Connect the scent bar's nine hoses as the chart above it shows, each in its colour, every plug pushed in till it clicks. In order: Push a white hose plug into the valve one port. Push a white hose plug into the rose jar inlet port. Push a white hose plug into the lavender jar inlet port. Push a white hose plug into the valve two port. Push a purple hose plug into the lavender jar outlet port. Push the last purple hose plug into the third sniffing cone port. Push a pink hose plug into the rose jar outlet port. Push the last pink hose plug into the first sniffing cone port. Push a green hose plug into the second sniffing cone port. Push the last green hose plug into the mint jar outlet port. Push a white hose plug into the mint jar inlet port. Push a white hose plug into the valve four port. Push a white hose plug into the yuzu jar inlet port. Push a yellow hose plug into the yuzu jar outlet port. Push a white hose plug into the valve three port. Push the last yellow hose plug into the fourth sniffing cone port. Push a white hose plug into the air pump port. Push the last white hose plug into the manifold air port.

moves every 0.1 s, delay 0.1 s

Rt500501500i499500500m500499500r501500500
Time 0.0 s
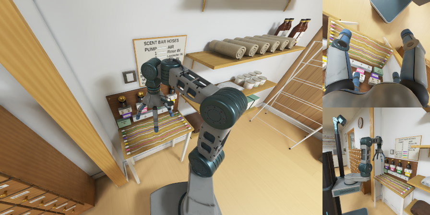C541 R497608356500600500401500488160t500407658i593500658m500593658r407500658e550551309

Rt500509501i498500500m500498500r502500500
Rt500530507i480500506m500480506r520500506
Rt500536506i480500506m500480506r520500506
Rt500536502i480500505m500480505r520500505
Rt500535497i480500503m500480503r520500503
Rt500531494i480500502m500480502r520500502
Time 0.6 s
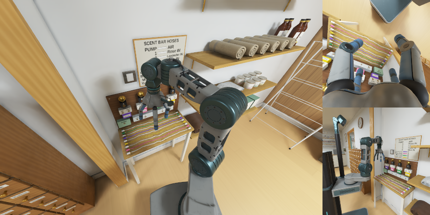C541 R497608356500600500401500488110t500444664i574500663m500574663r426500663e550551309

Ri480500501m500480501r520500501
Ri480500500m500480500r520500500
Ri480500498m500480498r520500498
Ri483500498m500483498r517500498
Ri487500497m500487497r513500497
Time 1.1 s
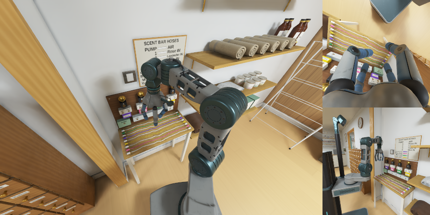C541 R497608356500600500401500488050t500475658i544500665m500544665r456500665e549551309

Ri491500497m500491497r509500497
Ri493500497m500493497r507500497
Ri494500497m500494497r506500497
Ri494500497m500494497r506500497
R501501501500502500500i495500497m500495497r505500497
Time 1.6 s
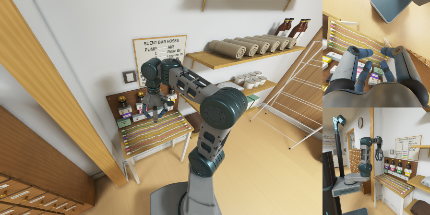C541 R497608356500600500401500488034t500475658i529500660m500529660r471500660e549551309

R502503501499504499500
R503505502498505498500
R504506502498506498500
R505507502498508498500e492499500
R506507502497510497500e490499499
